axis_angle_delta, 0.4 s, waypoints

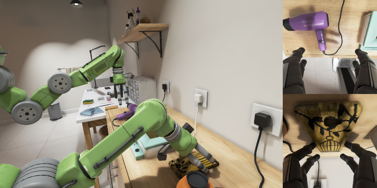R 749 -153 26, 66 0 -75, 1 100 1, 74, tips 18 -44 147, 18 46 146, -18 36 147, -18 -37 147. L 578 299 146, 0 0 -100, 0 -100 0, 126, tips 18 74 147, 18 -74 147, -18 -74 147, -18 74 147. Camera 451 -491 365, 30 92 -24, 94 -32 -7

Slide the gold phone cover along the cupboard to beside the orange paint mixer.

right position: -2.0 0.0 -0.5; rotation: -0.46 0.82 0.34 0.9; gripper: 7.7; thumb: 0.0 -0.1 0.0; index: 0.0 0.1 0.0; middle: 0.0 0.3 0.0; ring: 0.0 -0.2 0.0
left position: 0.1 0.0 0.0; rotation: 0.62 -0.78 -0.07 0.1
